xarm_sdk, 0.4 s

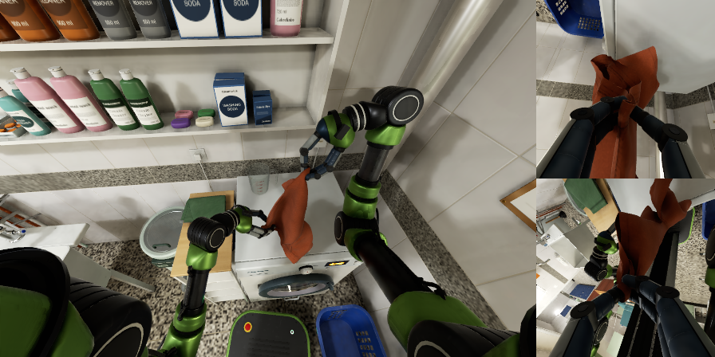R 433 -64 1351, -42 49 -76, -23 -87 -43, 0, tips 0 -3 146, 12 4 147, -12 7 148. L 407 27 1090, 16 -77 -62, 98 21 -1, 0, tips 0 10 146, 12 -6 147, -12 -5 148. Base. Head 5 48. Camera 112 7 1674, 66 6 -75, 9 -100 0
right.set_servo_cartesian([432.8, -63.8, 1350.9, -150.5, 28.6, 0.7])
right.set_gripper_position(0)
right.move_thumb(0.0, -3.5, 146.0)
right.move_index(11.5, 3.9, 146.5)
right.move_middle(-11.5, 7.2, 147.7)
left.set_servo_cartesian([407.5, 27.1, 1090.1, -179.1, 51.5, 103.0])
left.set_gripper_position(0)
left.move_thumb(0.0, 9.7, 146.1)
left.move_index(11.5, -5.9, 146.9)
left.move_middle(-11.5, -5.1, 147.7)
base.move(0.0, 0.0, 0.0)
head.move(4.9, 48.1)

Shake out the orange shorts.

right.set_servo_cartesian([434.5, -68.2, 1351.2, -150.5, 28.7, -0.5])
right.move_thumb(0.0, 29.7, 122.3)
right.move_index(11.5, -21.2, 131.7)
right.move_middle(-11.5, -21.6, 130.8)
left.set_servo_cartesian([408.5, 26.1, 1093.2, -178.7, 51.2, 102.6])
left.move_thumb(0.0, -25.7, 123.0)
left.move_index(11.5, 20.1, 131.3)
left.move_middle(-11.5, 23.6, 130.9)
base.move(0.0, -0.1, 0.0)
